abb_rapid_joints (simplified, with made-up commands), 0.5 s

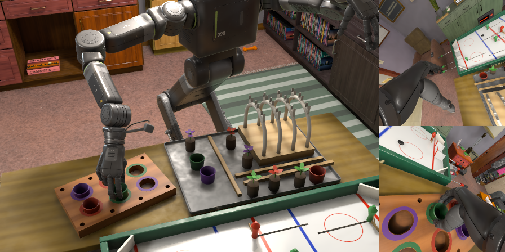R joints 61 86 -76 82 62 -44 49, 442 -641 59, 0 0 -100, 80 -60 0, 43, tips 15 17 124, 24 74 125, 6 75 125, -10 43 56, -22 42 51. L joints 100 10 -48 66 47 -106 38, 599 80 426, -1 0 -100, -100 0 1, 96, tips 15 12 123, 21 -106 124, 4 -106 125, -13 -107 122, -28 -104 102. Torso joints 286. Base. Camera 1406 -931 979, -71 40 -58, 50 87 -2
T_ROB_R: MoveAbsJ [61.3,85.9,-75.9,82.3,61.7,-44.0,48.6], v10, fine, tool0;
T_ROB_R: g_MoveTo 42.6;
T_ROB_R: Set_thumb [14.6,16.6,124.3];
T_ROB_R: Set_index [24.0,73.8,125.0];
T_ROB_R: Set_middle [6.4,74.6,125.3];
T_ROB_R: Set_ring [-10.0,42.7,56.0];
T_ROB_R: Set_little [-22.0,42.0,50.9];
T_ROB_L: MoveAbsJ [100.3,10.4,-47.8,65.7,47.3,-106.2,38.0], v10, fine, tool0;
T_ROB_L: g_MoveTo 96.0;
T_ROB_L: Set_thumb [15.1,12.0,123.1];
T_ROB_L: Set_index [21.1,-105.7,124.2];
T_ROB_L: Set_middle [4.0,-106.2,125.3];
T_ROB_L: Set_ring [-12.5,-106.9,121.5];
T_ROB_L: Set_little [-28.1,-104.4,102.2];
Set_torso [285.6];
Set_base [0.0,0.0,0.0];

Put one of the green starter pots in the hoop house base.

T_ROB_R: MoveAbsJ [60.1,85.2,-76.5,81.5,61.0,-42.4,49.5], v30, fine, tool0;
T_ROB_R: g_MoveTo 27.6;
T_ROB_R: Set_thumb [14.6,22.6,124.3];
T_ROB_R: Set_index [23.0,71.8,125.0];
T_ROB_R: Set_middle [6.4,71.6,125.3];
T_ROB_R: Set_ring [-10.2,43.0,55.9];
T_ROB_R: Set_little [-21.4,41.6,51.1];
Set_base [0.1,0.0,0.0];
